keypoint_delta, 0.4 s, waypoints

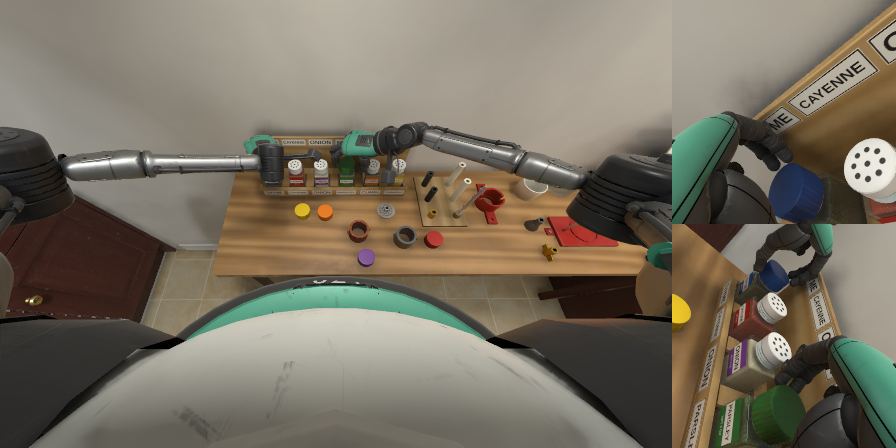R 35 515 445, -14 96 24, -94 -21 28, 54, tips 16 12 124, 24 81 125, 6 81 125, -10 40 66, -22 39 59. L -197 509 449, -27 94 19, 29 27 -92, 54, tips 15 -12 124, 23 -81 125, 6 -81 125, -10 -40 66, -21 -39 60. Base. Head 0 63. Camera 1433, 0 90 44, 100 0 0

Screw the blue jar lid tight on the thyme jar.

R508500511476500510480501452t500500500i500500500m500500500r500500499l501500499 L503501519517500479467506453t500500500i500500500m500500500r500500500l501500499 B500500500
